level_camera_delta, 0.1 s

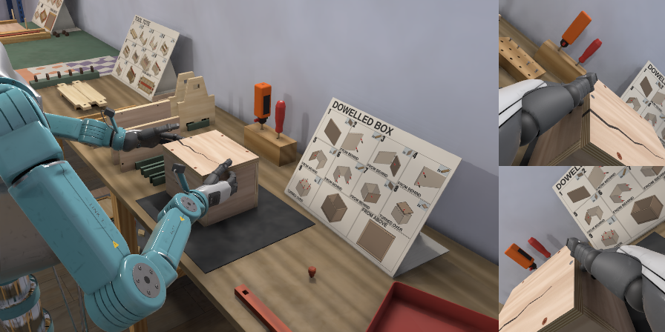R -97 606 1047, -32 17 93, 94 19 28, 11, tips 69 88 86, 29 109 120, 5 120 126. L -204 607 1196, 79 16 -59, -56 -19 -81, 11, tips 68 -87 87, 29 -108 120, 4 -119 126. Base. Camera 739, 1 48 88, 100 -1 0

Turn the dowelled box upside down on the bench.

R505460492483496520498t500500500i501500500m501498501 L494460507487505522498t499500500i501500500m501502501
